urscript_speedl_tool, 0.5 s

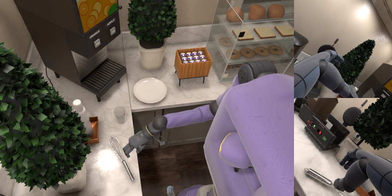R -62 997 463, -28 95 -15, -86 -32 -39, 38, tips 16 13 105, 26 67 106, 7 67 106. L 15 580 150, -33 11 94, 94 5 33, 83, tips 17 11 104, 26 -92 107, 7 -92 107. Camera 1996, 0 78 62, 100 -1 0

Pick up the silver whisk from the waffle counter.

speedl(in_tool([0.021, 0.011, 0.137, 0.08, -0.23, -0.19]), a=5) # right
rq_move(137) # right
set_thumb([0.000, 0.000, 0.000]) # right
set_index([0.000, 0.000, 0.000]) # right
set_middle([0.000, 0.000, 0.000]) # right
speedl(in_tool([0.000, 0.000, -0.001, 0.00, 0.00, 0.00]), a=5) # left
rq_move(0) # left
set_thumb([0.000, 0.000, 0.000]) # left
set_index([0.000, 0.000, 0.000]) # left
set_middle([0.000, 0.000, 0.000]) # left
